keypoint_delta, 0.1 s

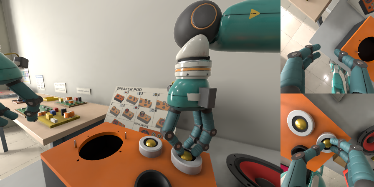R 98 145 183, 0 100 0, 97 0 23, 12, tips 0 -14 143, 12 14 145, -12 15 145. L -297 90 217, -4 95 30, 99 0 13, 35, tips 0 27 146, 12 -25 147, -12 -25 147. Base. Camera 294, 0 15 99, 100 0 0

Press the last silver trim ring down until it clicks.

R500508500490500498510500502t500494502i500505502m500503502 L500500500496501500504501501t500500500i500499500m500500500 B500500500
